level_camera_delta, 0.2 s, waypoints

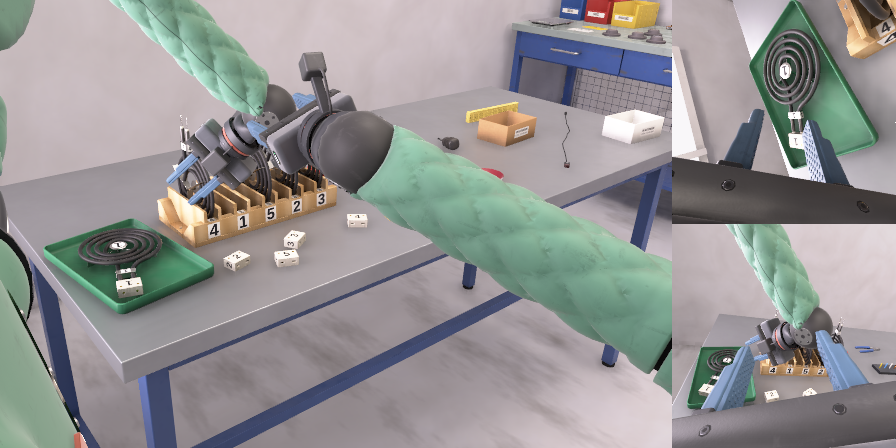R -70 241 828, -48 7 87, 79 -40 47, 62. L -251 433 1036, -72 68 9, 68 73 -8, 40. Camera 590, 1 43 90, 100 -2 0

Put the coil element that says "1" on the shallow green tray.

done
